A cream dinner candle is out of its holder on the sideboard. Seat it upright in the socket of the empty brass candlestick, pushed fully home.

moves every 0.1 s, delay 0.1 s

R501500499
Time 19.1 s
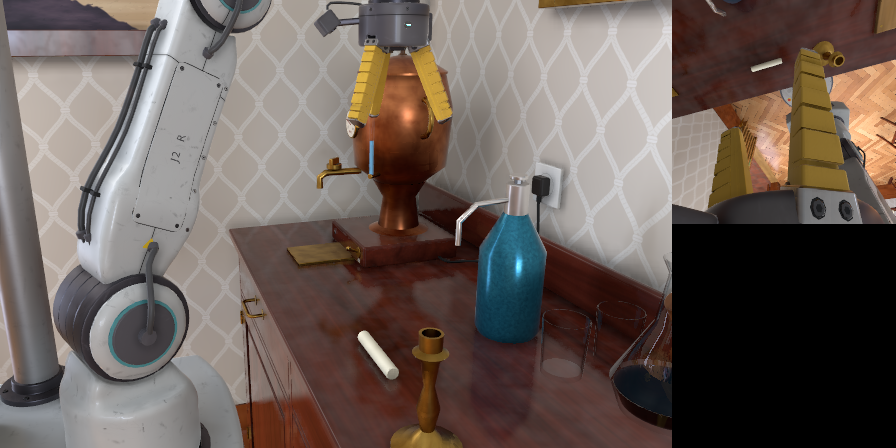C517 R518525450500600500530500404101e470486409

R500500500500499500500
R500500503500497500492
R499501508500494500500
R498502513500490500487
R498503517500487500500
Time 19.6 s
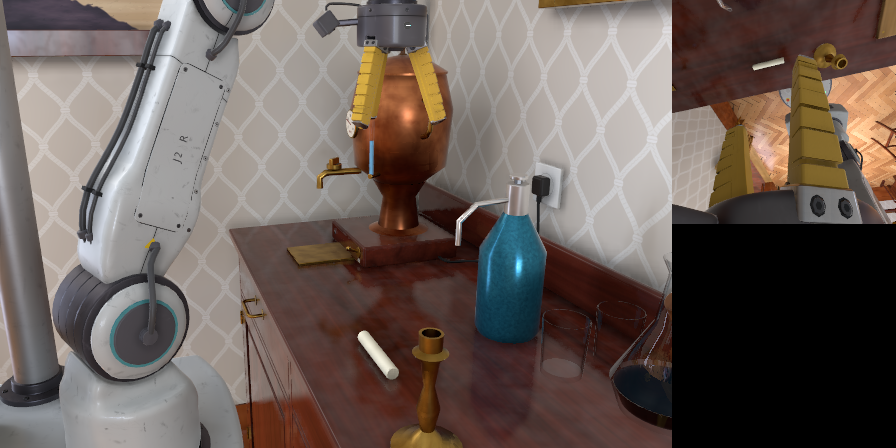C517 R517525453500600500536500407092e471487410

R497503521500484500489
R495503523500483500500
R494503523500483500490
R494503521500484500500
R495502518500486500496
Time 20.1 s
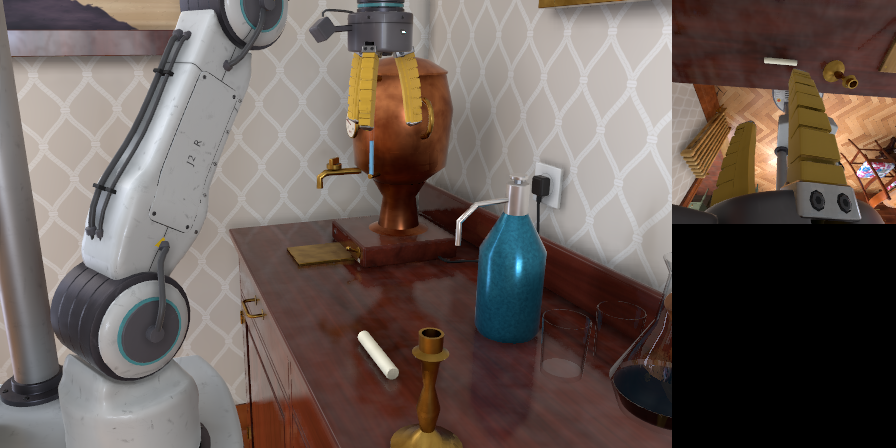C517 R515527465500600500563500422073e473490418

R496501513500490500500
R497501508500494500500
R499501504500497500500
R500500501
hold
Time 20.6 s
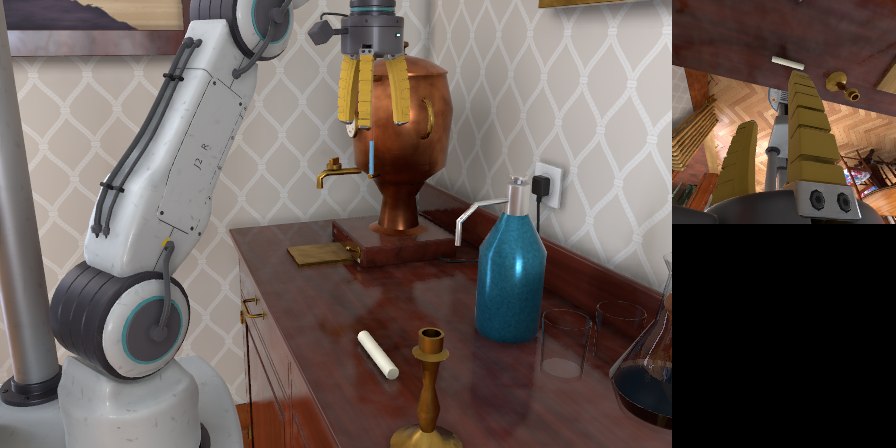C517 R513528471500600500573500432072e475493423

hold
hold
hold
R501500498
R501500497
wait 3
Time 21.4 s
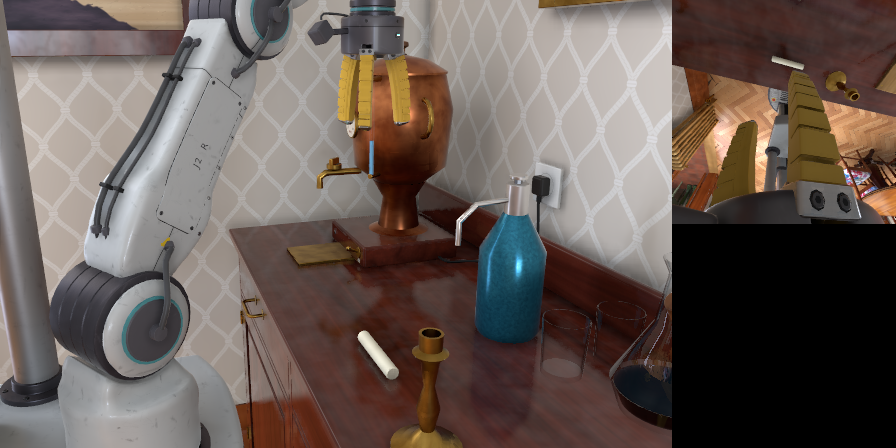C517 R513528471500600500573500432072e474493423

R501501499
R501504499e500504500
R501507499e500509500
R501511499e500513500
R501516499e500516500
R500519499e499518499
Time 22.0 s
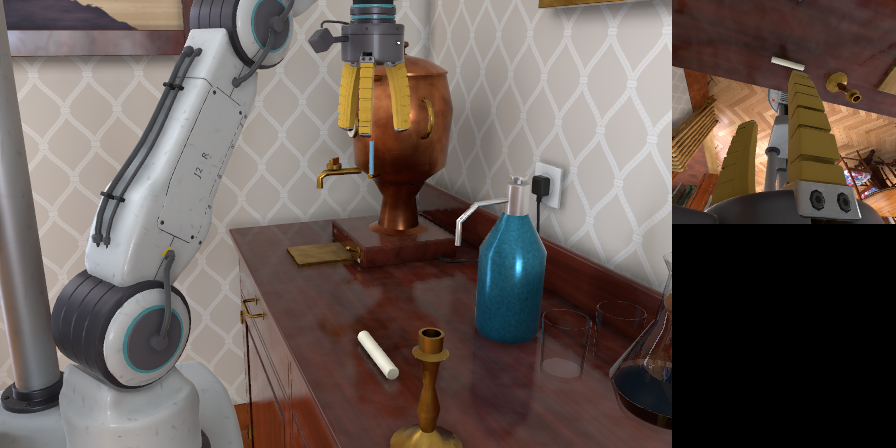C517 R513531471500600500573500432072e474496423

R500522499e498518498
R500523499e498518498
R501521499e499519499
R501519499e500519499
R501518499e500519499
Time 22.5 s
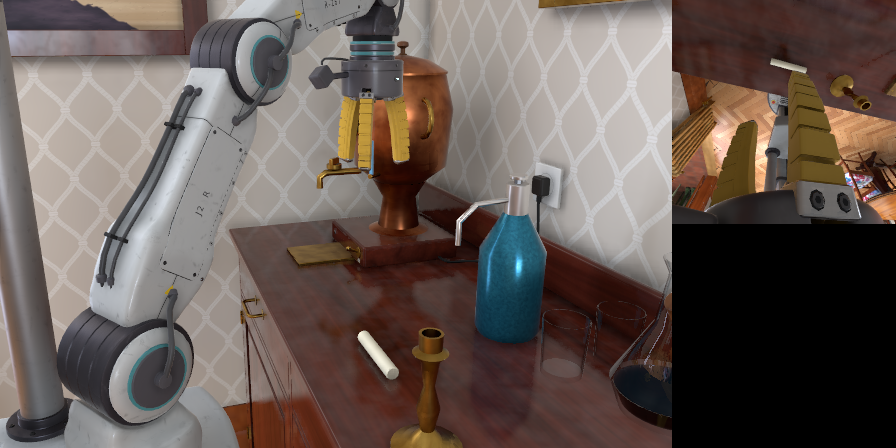C517 R513543471500600500573500432072e474506422

R500517499e500519500
R500518499e499519499
R501519499500499500500e500519500
R501518498e500519500
R501518499e500520500
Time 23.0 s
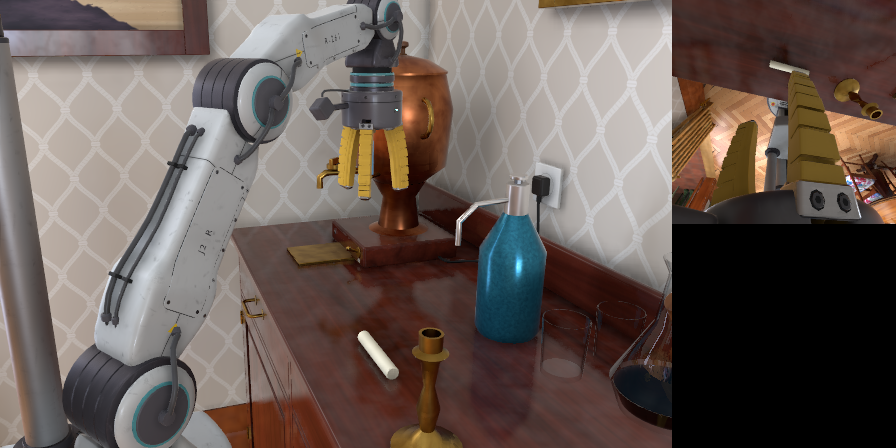C517 R513554471500600500574500432072e474516422

R500519499e499519500
R500520499e499519500
R500519499e500519500
R501518499e500519500
R501516499e500519501
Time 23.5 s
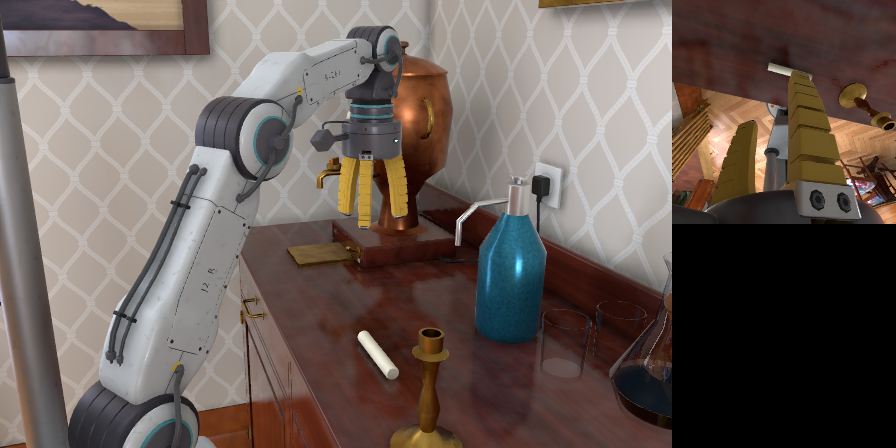C517 R513564471500600500574500432072e474527422

R501517499e500519500
R500518499e500519500
R500518499e500519500
R500518499e500519500
R501520499e500519500
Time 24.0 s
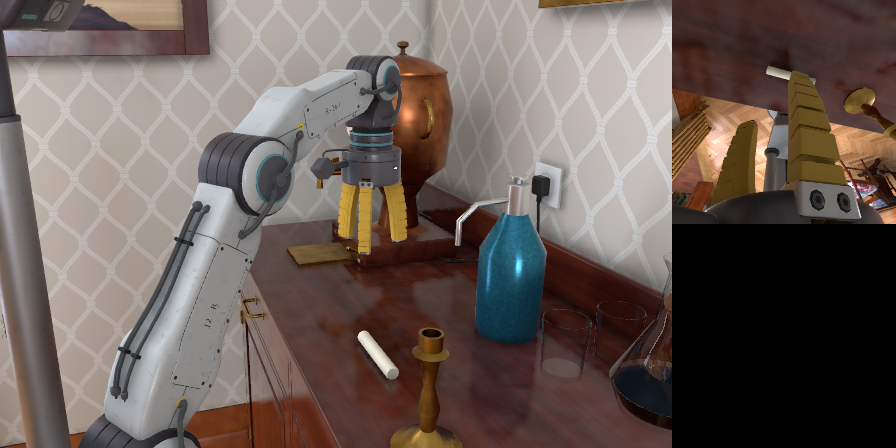C517 R513574471500600500574500432072e474537422

R501519499e500519500
R501517499e500519500
R500518499e500519500
R500520499e500519500
R500519499e500519500
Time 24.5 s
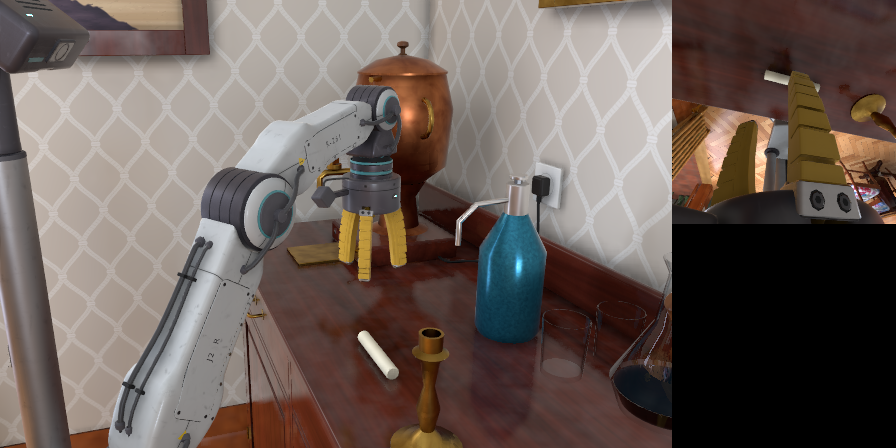C517 R513585471500600500574500432072e474548422

R501517499e500520500
R501519499e500520500
R501520499e500520500
R500519499e500519500
R500518499e500519500
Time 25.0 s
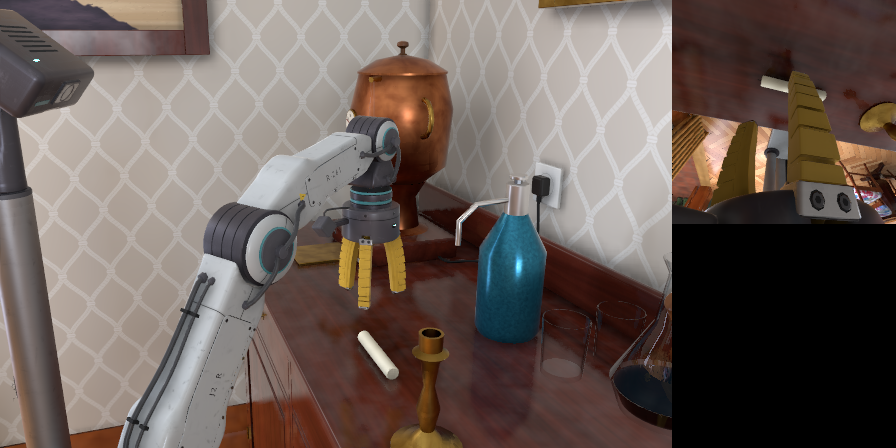C517 R513596471500600500574500432072e474559422

R500517499e500520501
R501514499e502522502
R501510499e502518502
R501506500e501510501
R500503499e500503500
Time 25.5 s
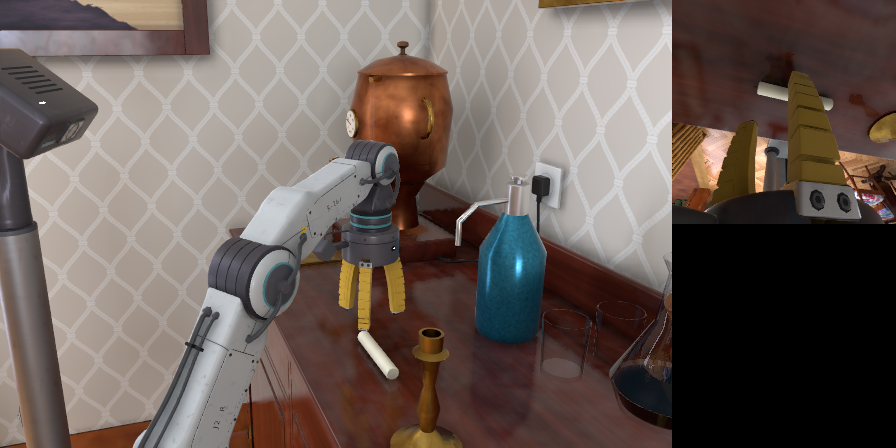C517 R513604470500600500574500432072e474569423

hold
hold
hold
R500507500500500500496
R499514500500500500486
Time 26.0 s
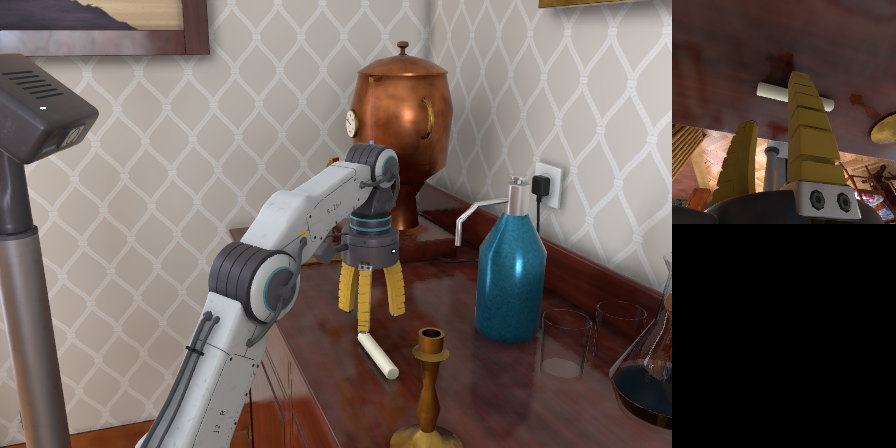C517 R513605470500600500574500432072e474570423

R498524500
R498531501501500500481
R499527500
R499517499
R500508499
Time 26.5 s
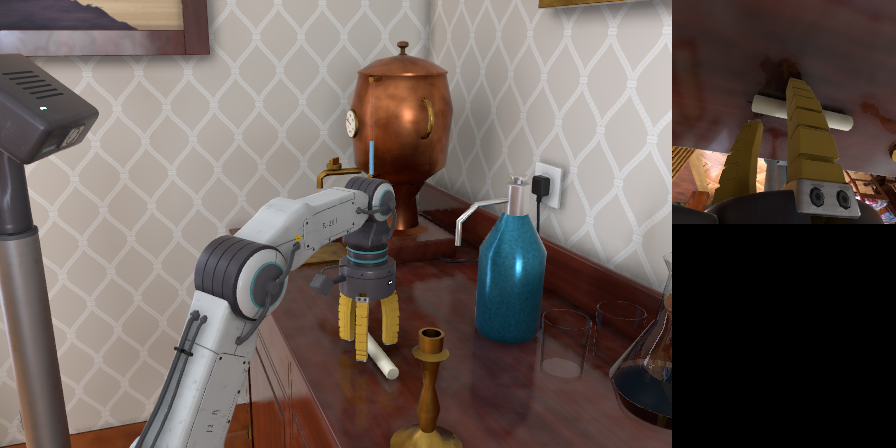C517 R512618471500600500574500432055e471567420

hold
hold
R501500499500500500480
hold
hold
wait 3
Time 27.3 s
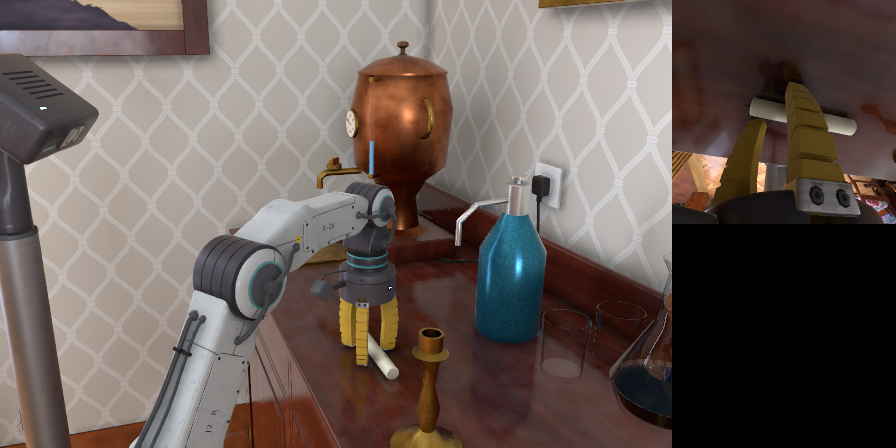C517 R512620471500600500574500432047e471567419

hold
hold
hold
R500502500
R500503500500500500465
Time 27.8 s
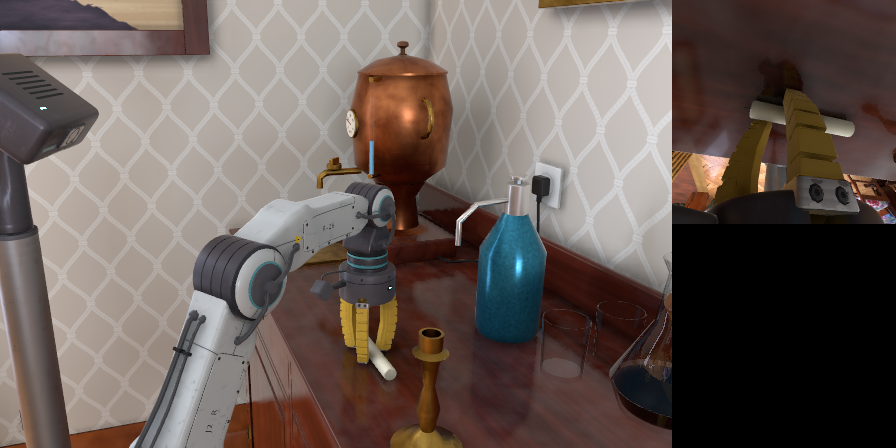C517 R512620471500600500574500432035e471567419

R500503499
hold
hold
hold
hold
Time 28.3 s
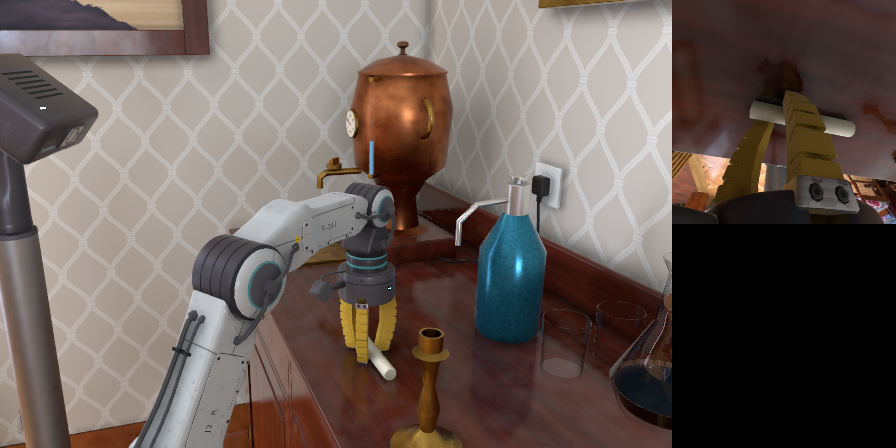C517 R512620471500600500574500432030e471567419

hold
hold
hold
R500499500501501499500
R501492500503502498500
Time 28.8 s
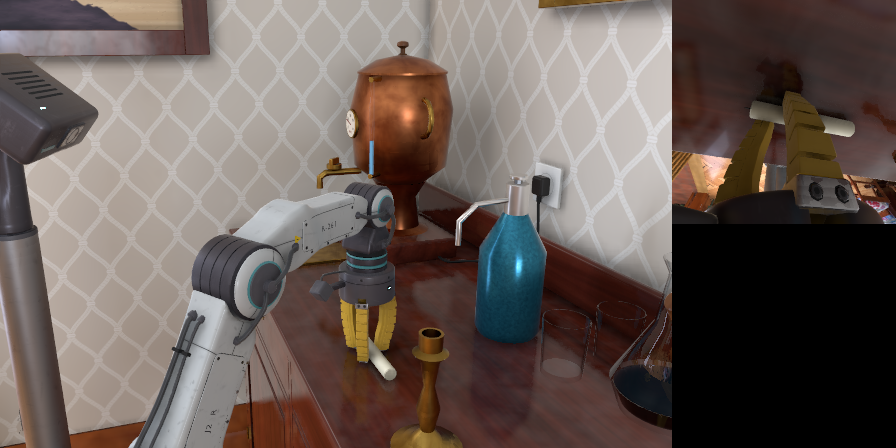C517 R512620471501600501574500432028e471567419

R501480499506505495500
R502469498509508493500
R504466496511510493500
R507468493512512493500
R508471491512513493500
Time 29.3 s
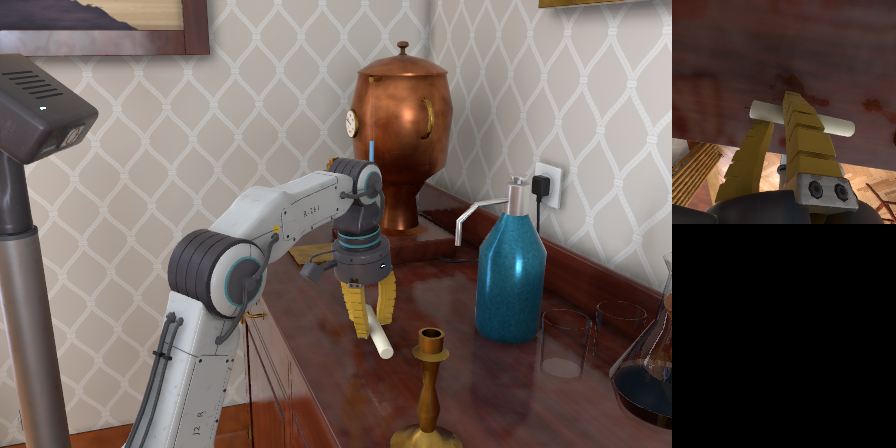C517 R513606470512598515564504423027e466563412

R509473489512514494500
R510474488511514495500
R510474488511514495500
R510473488512513494500
R510473487512513494500
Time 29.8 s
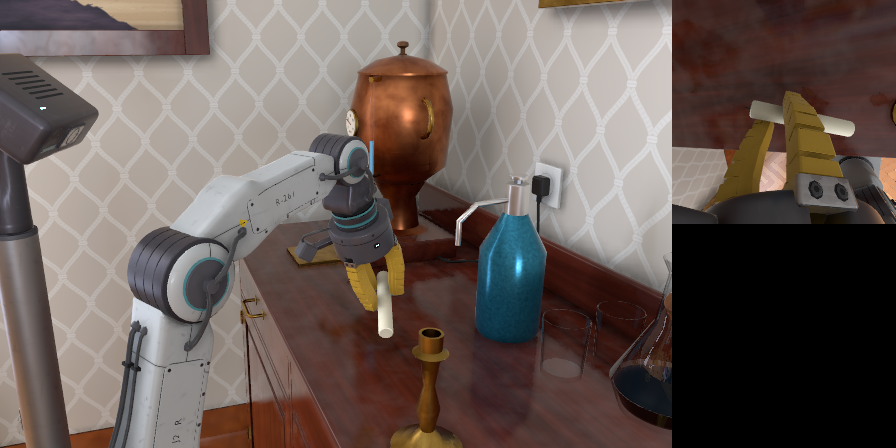C517 R517591465529591531542517411027e458559401

R510474486512513495500
R510474486513513495500
R510473485513513495500
R509472484513513495500
R510472482513513495500
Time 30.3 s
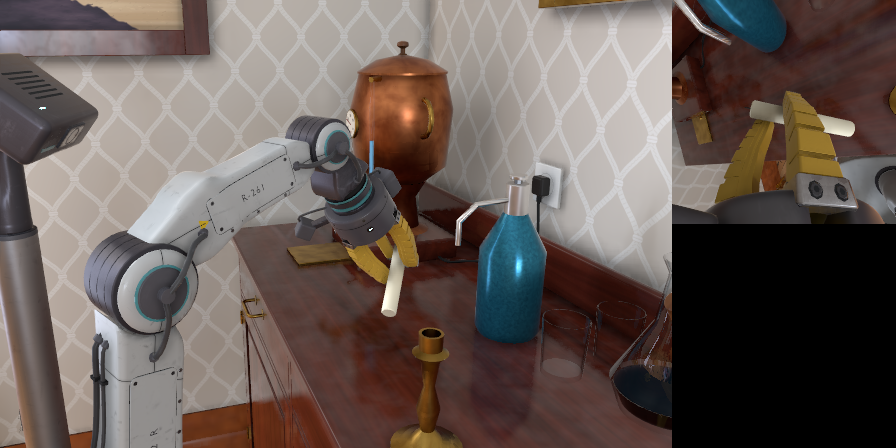C517 R522576458546578542522536409027e450557392

R510472481513513495500
R510471480513513495500
R510471478513512495500
R509471477513512495500
R509471476513512495500
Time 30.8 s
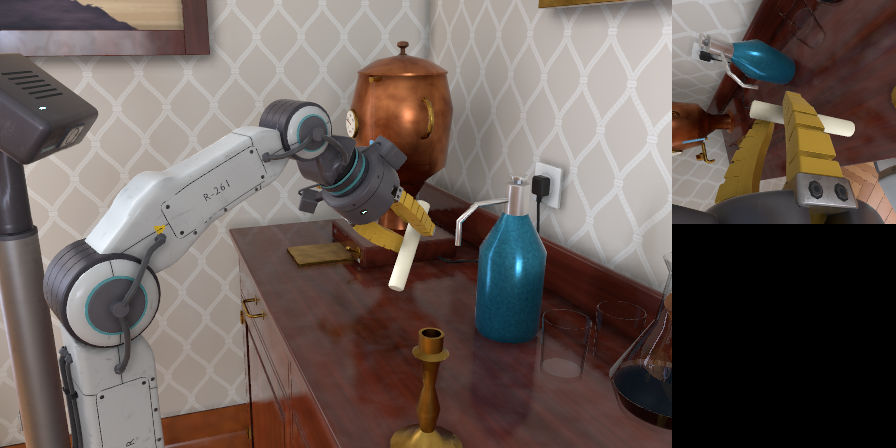C517 R526560448563562547505557418027e443557386

R508470475513512495500
R508469474513512495500
R507469473513512494500
R507469472513512494500
R505468471513512493500
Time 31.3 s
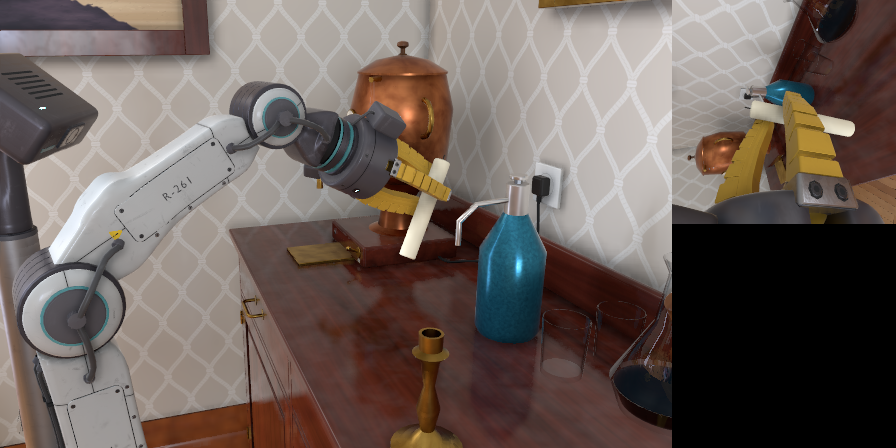C517 R529543434579543544495576435027e436558383

R504468470513512493500
R503467469513512493500
R503467470513511492500
R501467470514511491500
R500467470513511491500
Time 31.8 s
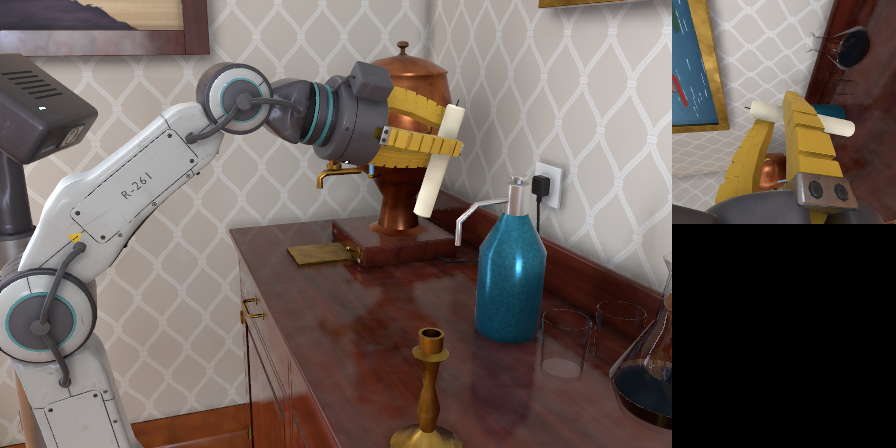C517 R530525419592521533495591458027e430559382

R500469472512510492500
R499472475511508493500
R499480481508506494500
R500488488504504496500
R502495494502502498500
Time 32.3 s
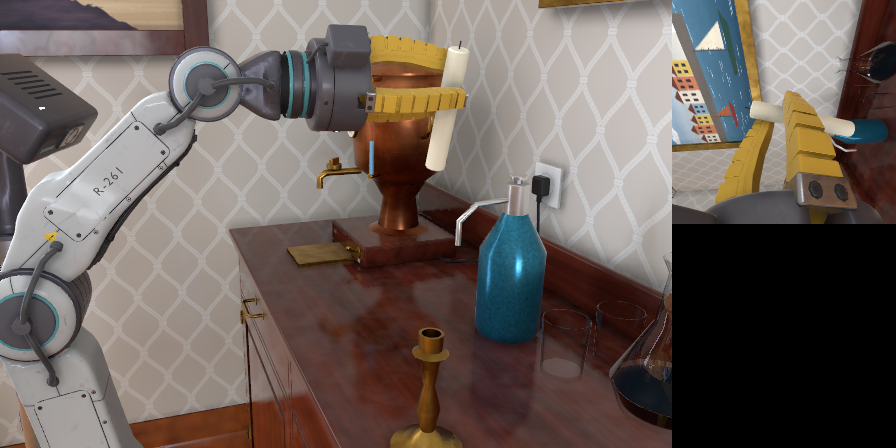C517 R529510407598503522502597477027e428559384

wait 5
R502501500
hold
hold
hold
R502502500
R502506500e501505500
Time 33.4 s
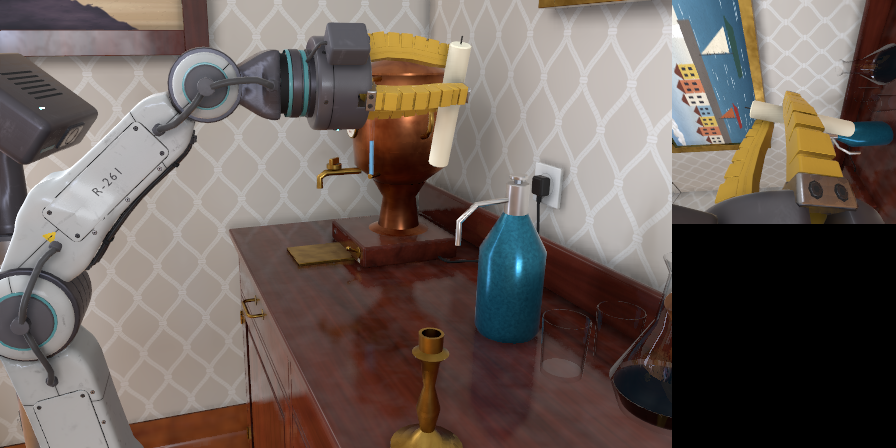C517 R529510406598501521503597478027e427559384

R501511499e501512500
R501516499e501517500
R501521499e499520500
R502526500e497522499
R502526500e496522499
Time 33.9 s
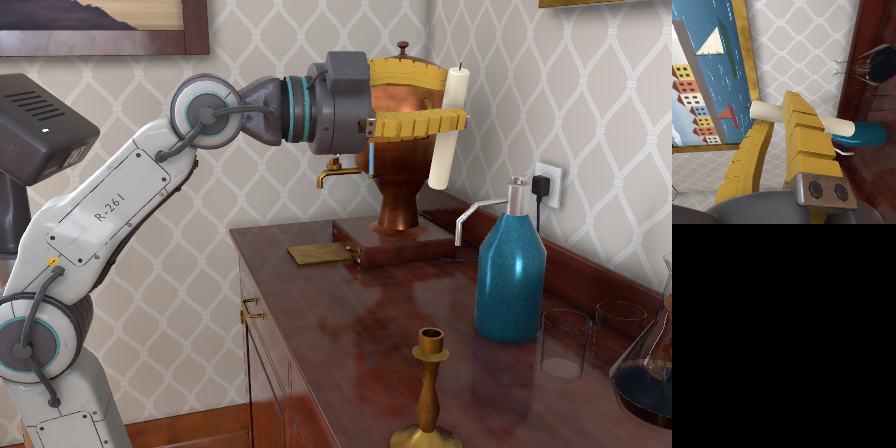C517 R529517406598501521503597478027e427566384

R501523500e498520500
R501520499e500520500
R501520499e501520500
R501521500e500520500
R501520500e501520500
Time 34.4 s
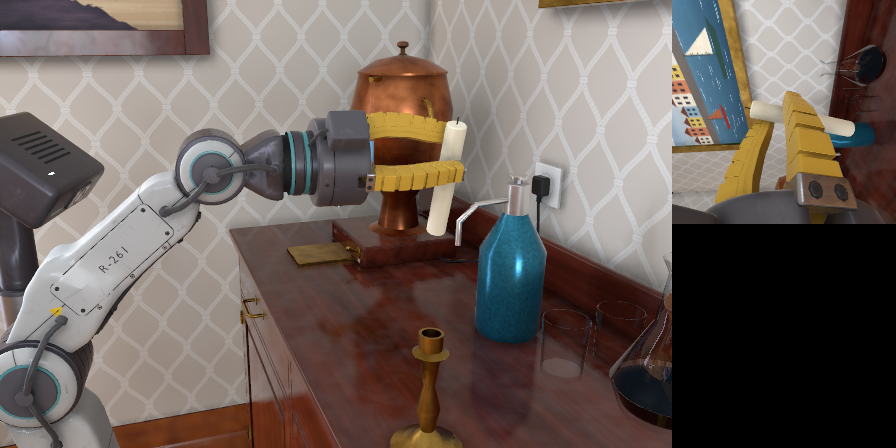C517 R529530406598501521503597478027e426578384

R502520499e502520500
R502520499e502520500
R501521500e500520500
R501521500e500520500
R501520500e501520500
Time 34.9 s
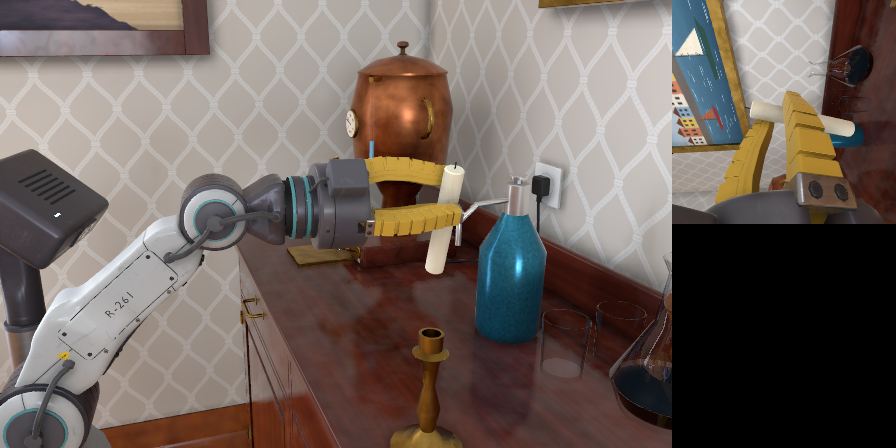C517 R529541406598501521503597478027e426589384

R501521499e501520500
R502521499e500521500
R501520500e501520500
R501516500e504519501
R501511500e506515501
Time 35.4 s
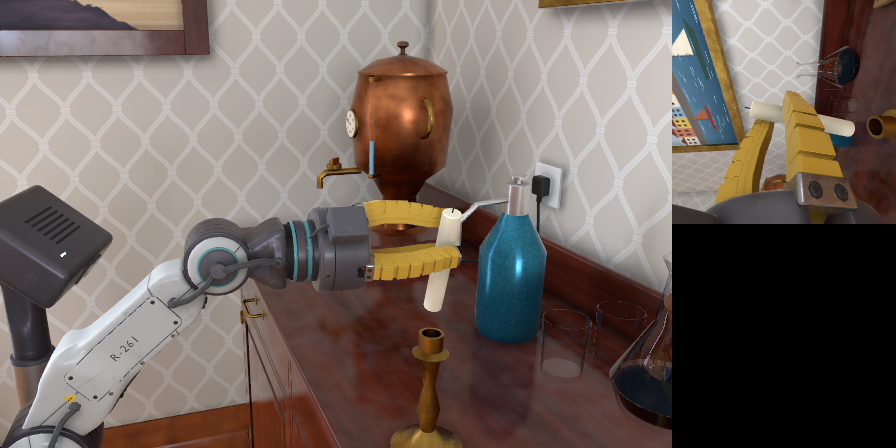C517 R529553406598501521503597478027e426601384

Re504508501
hold
R502501499
hold
hold
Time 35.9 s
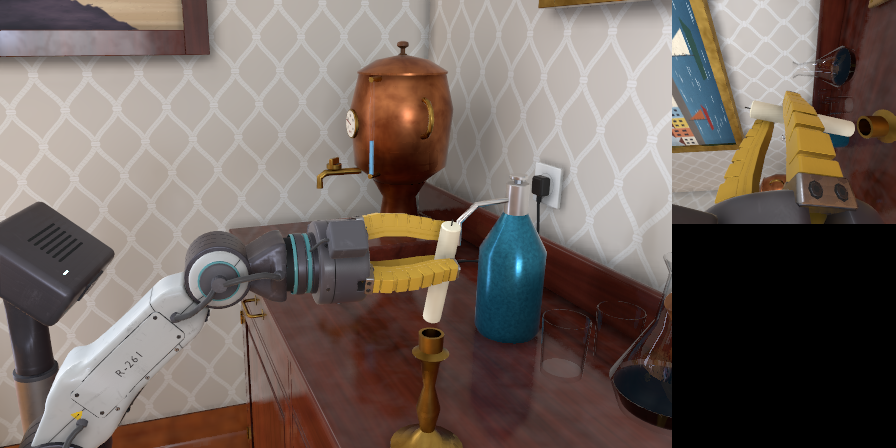C517 R529555406598501521503597478027e427605384

hold
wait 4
R501504500
R501507500
R501507500
R501507500
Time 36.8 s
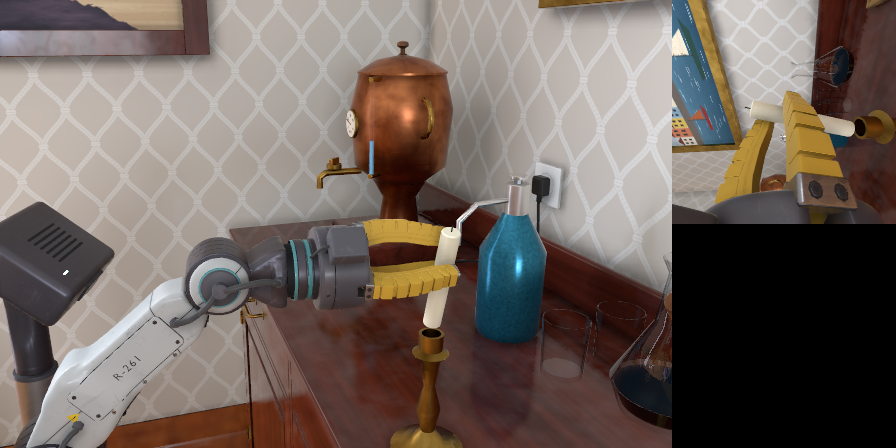C517 R529557406598501521503597478027e426605384

R501507499
R501506499
R501504499
R502502498
R502502498
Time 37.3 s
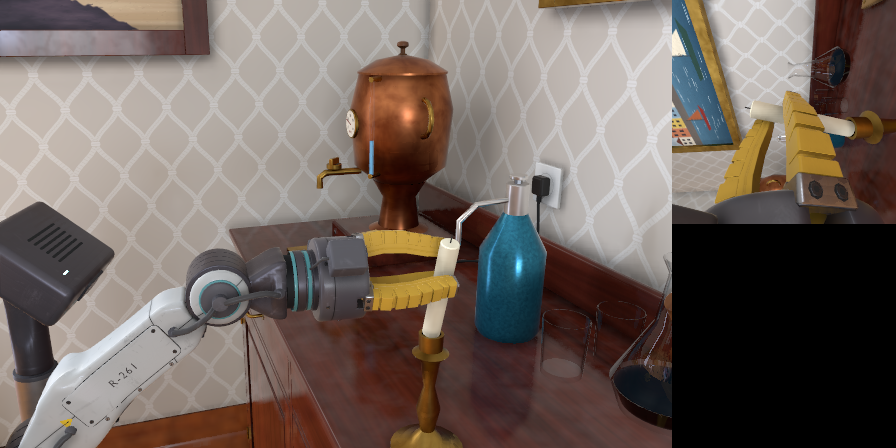C517 R529560406598501521503597478027e423606383

R502502498
R501501499498500500500
R500501501496499499500
R500502504493498498500
R500502506491498497500
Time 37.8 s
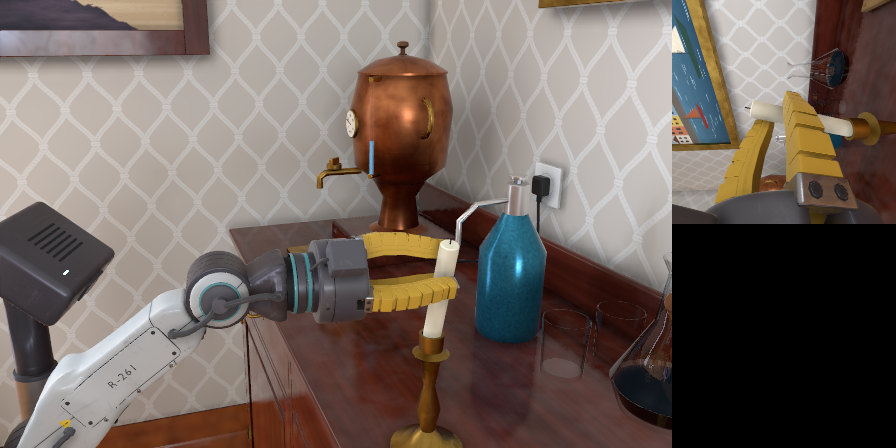C517 R529561406598501521505596474027e423606383

R500502507491497497500
R499502508490497497500
R499502508489497497500
R499502508490497497500
R500502505494498498500
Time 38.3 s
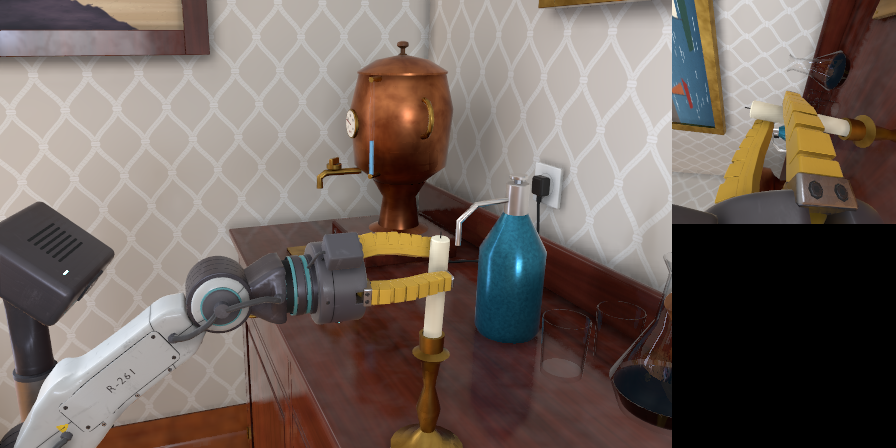C517 R528562410597500526512589457027e422606382

R500501502
hold
hold
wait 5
R501502501499500500500
R501504502498499500500
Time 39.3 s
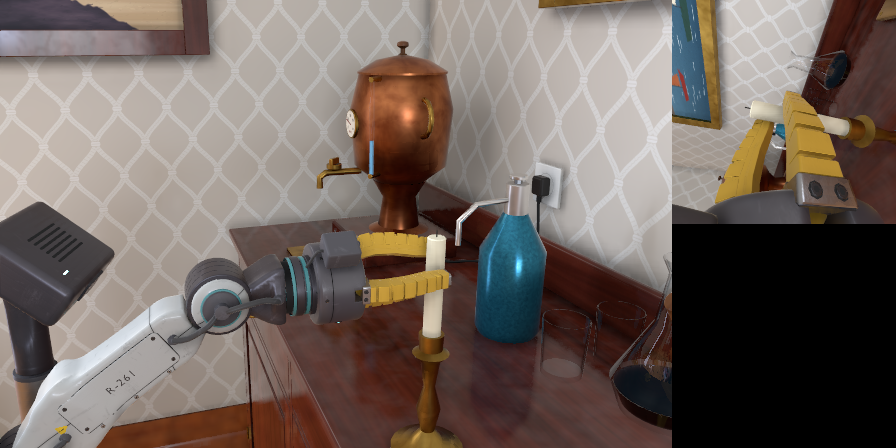C517 R527562411596499527514588454027e421607381

R501506501
R501507500
R501507500
R502508500500500501500
R503511500
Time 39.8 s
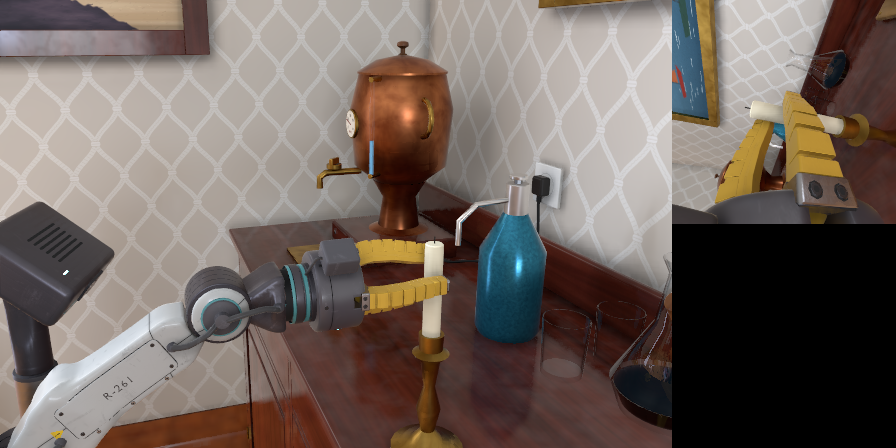C517 R527564412596498528515587452027e420607380

R504514500499500504500
R505515501
R505516501
hold
hold
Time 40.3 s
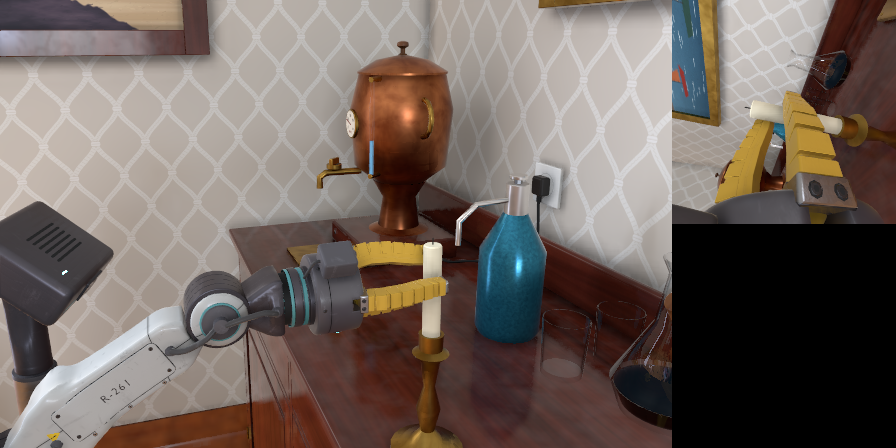C517 R527564412596497528516586452027e419607380

R504512501
R504508501499500504500
R504505501500500503500
R503502500
R502499500
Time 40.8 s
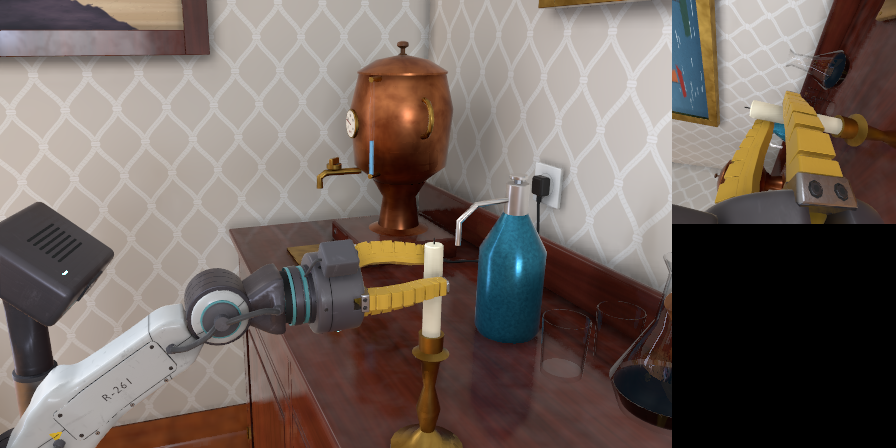C517 R527564412596499528515587452027e420607381

R501497500
R501497500500500500500
hold
hold
hold
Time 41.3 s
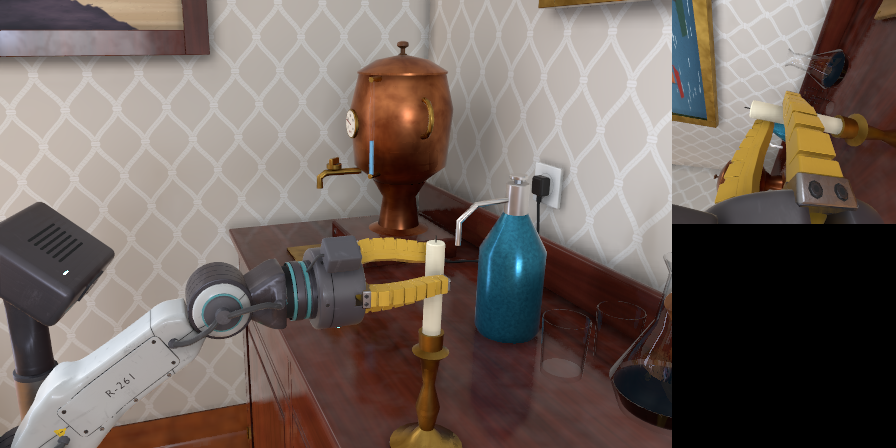C517 R527564412596500528514587452027e421607381

R501501499
R501503499500500500527
hold
hold
R501501500500500500500
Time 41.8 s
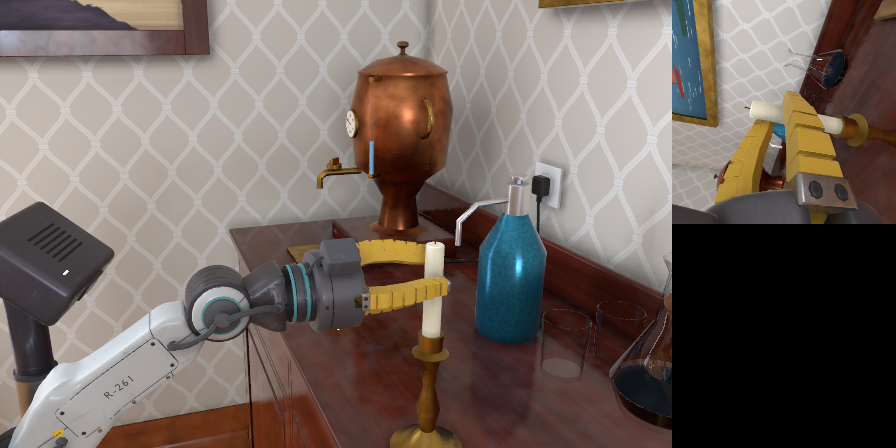C517 R527564412596500528514587452030e420607381

hold
hold
hold
hold
R501500499500500500505
R498497498500500501500
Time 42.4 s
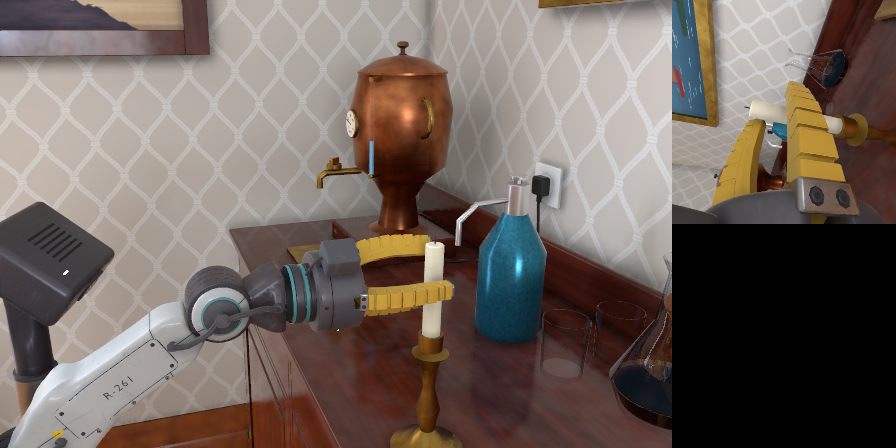C517 R527564412596500528514587452052e420607381

R492492497500500502520
R482484494499500503500
R474477492499500503531
R471475491499500504500
R472477491499500504521
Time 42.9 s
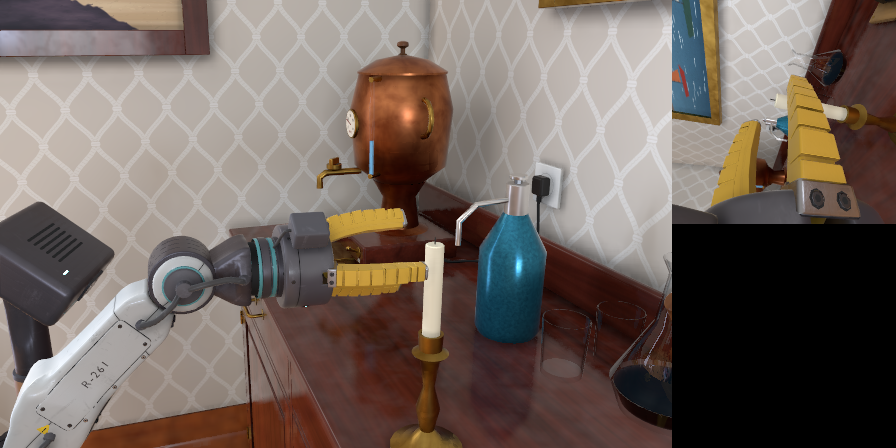C517 R517556409596504528511587451069e420607381

R479483493
R488490495500500501500
R496495498500500501500
R500499499
hold
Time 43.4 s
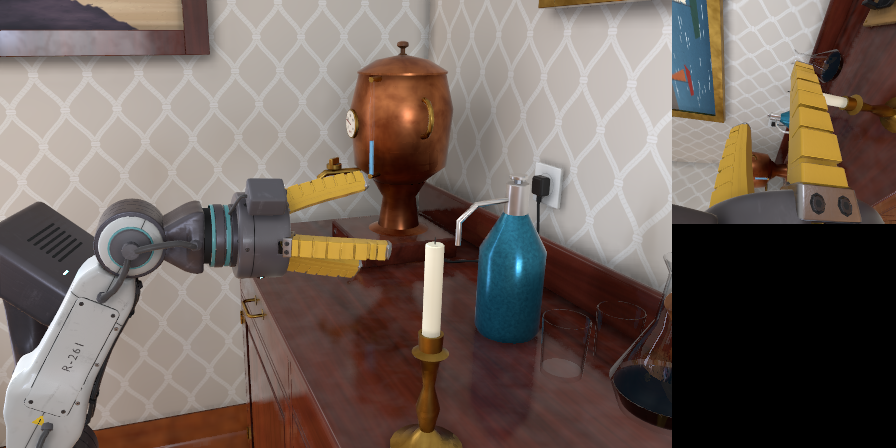C517 R508549406596507528508587451086e425606382

hold
hold
hold
hold
hold
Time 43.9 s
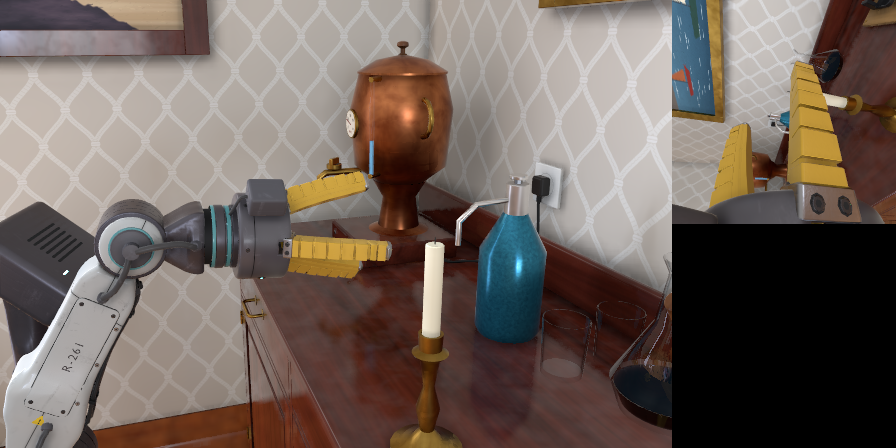C517 R508549406596507528508587451086e425606382

hold
hold
hold
hold
hold
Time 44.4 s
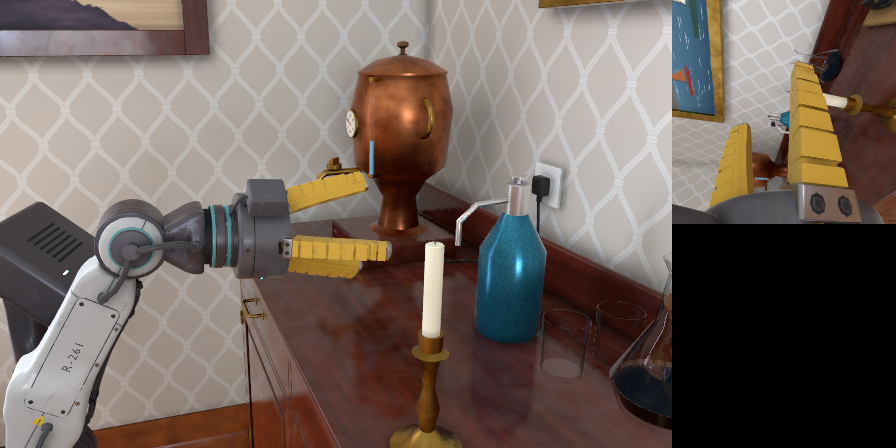C517 R508549406596507528508587451086e425606382

done
